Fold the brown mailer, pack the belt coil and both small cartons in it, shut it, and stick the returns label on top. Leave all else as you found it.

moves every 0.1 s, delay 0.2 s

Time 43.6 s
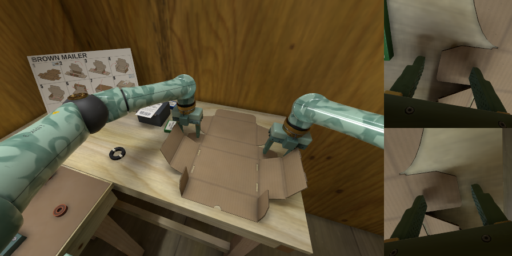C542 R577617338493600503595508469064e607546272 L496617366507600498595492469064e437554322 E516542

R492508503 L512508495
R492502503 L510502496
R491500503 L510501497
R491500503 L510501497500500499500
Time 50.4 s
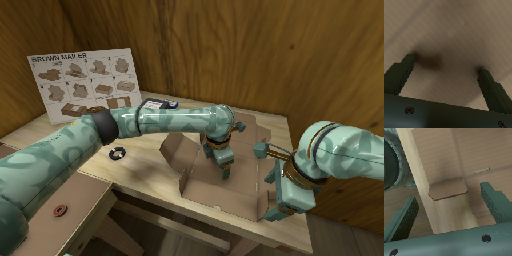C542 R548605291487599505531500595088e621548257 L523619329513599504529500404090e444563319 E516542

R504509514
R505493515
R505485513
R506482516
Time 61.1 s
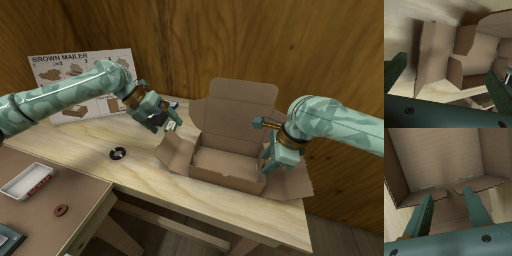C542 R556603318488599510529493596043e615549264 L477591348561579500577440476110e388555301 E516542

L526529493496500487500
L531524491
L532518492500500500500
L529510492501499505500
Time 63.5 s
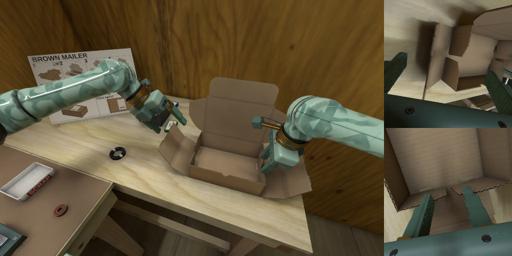C542 R556603319488599512529492595042e616549264 L478586348559580501578442476110e390550303 E516542

hold
hold
hold
hold
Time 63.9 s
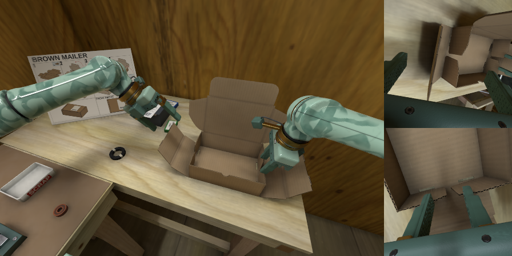C542 R556603319488599512529492595042e615549264 L478585348560580500578441477110e389550303 E516542

L501501501
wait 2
L501501500
hold
R501512498497500500500 L491504504500499496460
R500512496494500501500 L473511509499498489460
R500512495492500501500 L466524511497498484460
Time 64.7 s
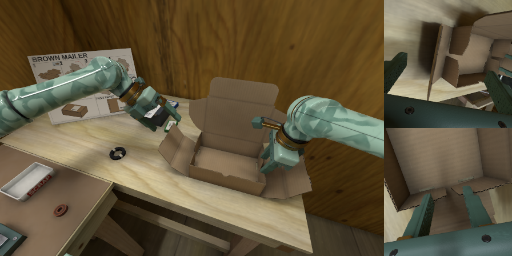C542 R555603319487599510529494595041e615549264 L475587349563577501576439477089e388551302 E516542

R499512495491500501500 L474537510496498484484
R499512495493500501500 L488536507497499488500
R500512496496500501500 L497520503
hold
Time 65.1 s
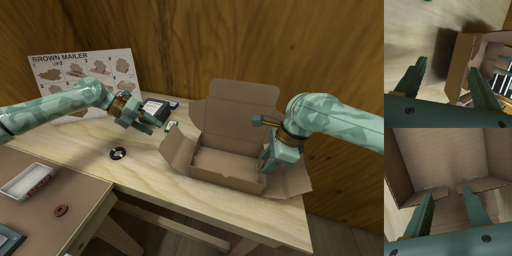C542 R555603318485599502529503596041e614548265 L466600352577564499562424482058e382557294 E516542

L500500500500500500500
R500512497 L500500500
hold
R500512496497500500500 L506505498
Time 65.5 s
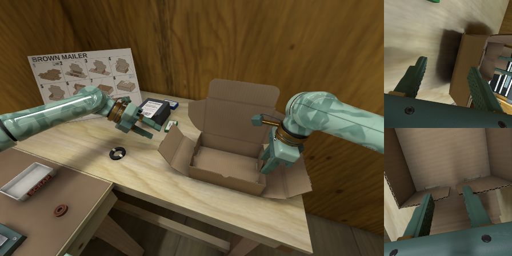C542 R555603318485599501529503596041e614548266 L465600352578563499562424482058e383557294 E516542

R499512495495500501500 L516516495
R499512495495500501500 L527517492
R499512496496500501500 L537506490502498501500e509503509
L542495488
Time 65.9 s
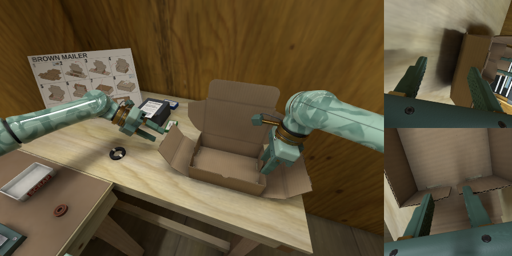C542 R555603317484599497529507595041e613548266 L471605350577563499562424482058e385560295 E516542

L545491487503498501500
L545492487503497501500
L545493487502497501500
L541495488504497504500
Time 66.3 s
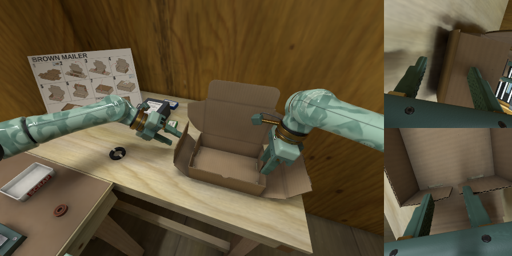C542 R555603317483599496529509595041e613548266 L489602345576564504564425481058e390560300 E516542

L536498490508496509500
L529501493511494513500
L521502496512493515500
L514505499513494515500
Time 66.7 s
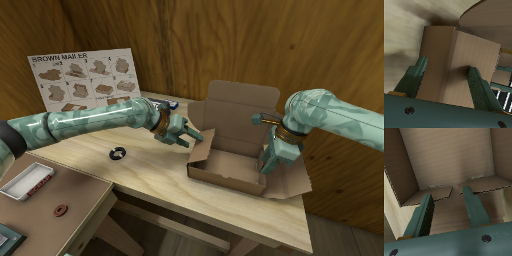C542 R555603317483599496529509595041e613548266 L504601341568571515573435478058e399560308 E516542

L509508500513495515500
L505511501513495515500
L504514501513495514500
L503516503513496514500
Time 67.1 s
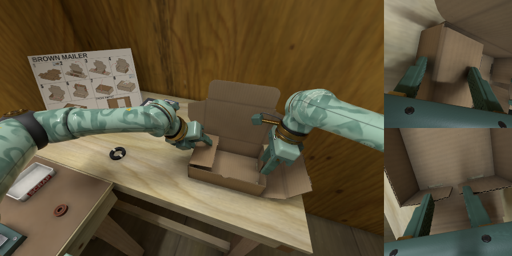C542 R555603317484599496529509595041e613548267 L508603340550579534586457474058e409559314 E516542

L501518504513497514500
L496517505513498514500
L490514505514498514500
L489509504511499511500
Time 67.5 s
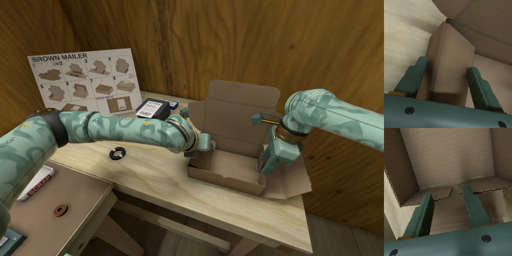C542 R555603317483599496529509595041e613548266 L508609341532579552594480472058e419562317 E516542

L494505502505499506500
hold
L499501501500500501500
hold
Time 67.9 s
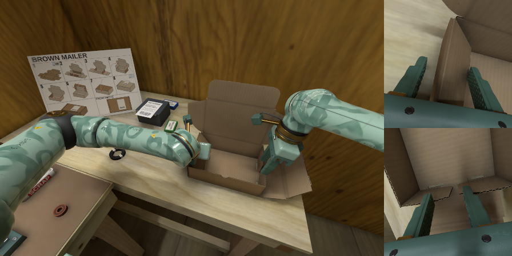C542 R555603317483599496529509595041e613548267 L505611342523576560596492472058e421563317 E516542

L500500501
L500500501500500501460
L497502502502500505460
L493504504503500510460
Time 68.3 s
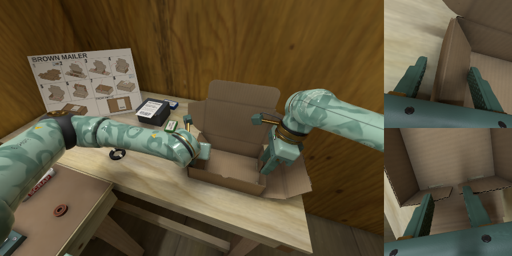C542 R555603317483599496529509595041e613548267 L505611342523576560596493472057e422563317 E516542

L493506504503500509486e507496503
L495509504
L496514503
L497518503
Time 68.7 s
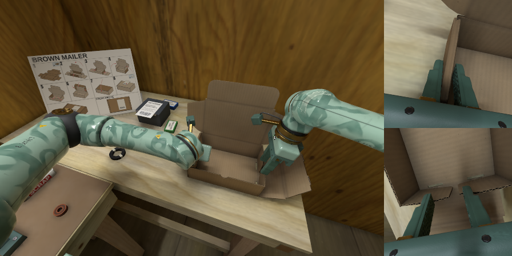C542 R555603317483599496529509595041e613548267 L504613343517576563596503471014e424562318 E516542

L498519502
L499519502500500501500
hold
hold
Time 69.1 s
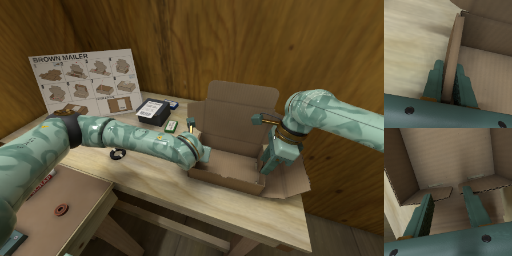C542 R555603318483599496529509595041e613548267 L504615343515577561596503472015e425563319 E516542

hold
L499511504503500500493
L499506504503500500493
L500506504504501500494
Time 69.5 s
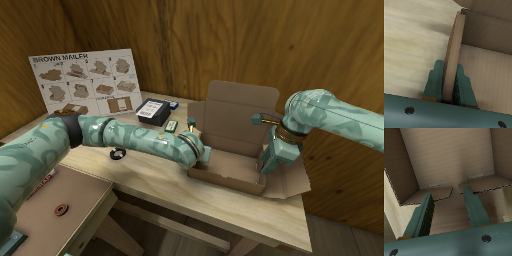C542 R555603318483599496529509595042e613548267 L504615343515578560596503472013e425563319 E516542

L500506504504501501495
L501511503504501501495
L501515503504501501495
L501516503
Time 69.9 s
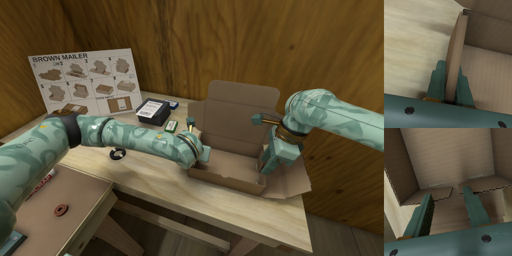C542 R556603317483599496529509595041e613548267 L503615343516578560596502472009e424563318 E516542

L500517503504500501500
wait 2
L501517503504500501510
L501517503504500501505
hold
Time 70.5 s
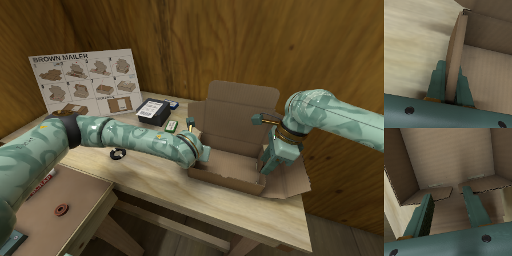C542 R556603318484599496529509595041e613548267 L504615343516578560596502471010e424563319 E516542

hold
hold
hold
hold
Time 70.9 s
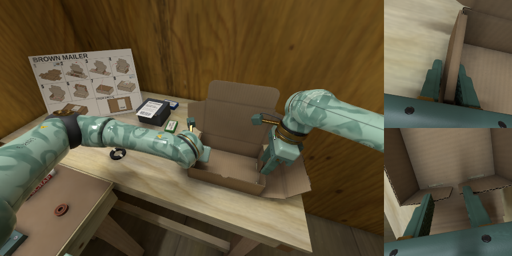C542 R555603318483599496529509595041e613548267 L503615343516579559596503471019e424563319 E516542

hold
hold
hold
R501503498
R504485497
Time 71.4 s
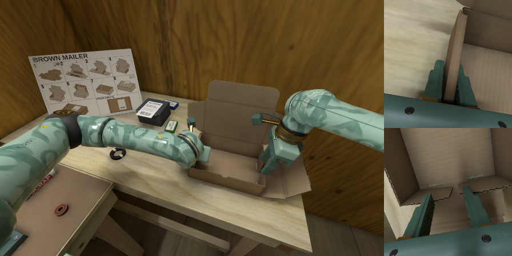C542 R555603317483599496529509595041e613548267 L503615343515579559596503471014e424563319 E516542

R509473497501503501500
R518470499503508502500
R525478500504513503500
R528483500504515503500
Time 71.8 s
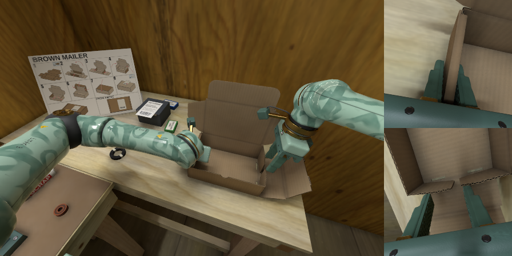C542 R559594316482598498534508594043e617543263 L504615343516579559596503471014e424563318 E516542

R529485500505515503500
R530486500505515504500
R524490500504512503500
R512495501
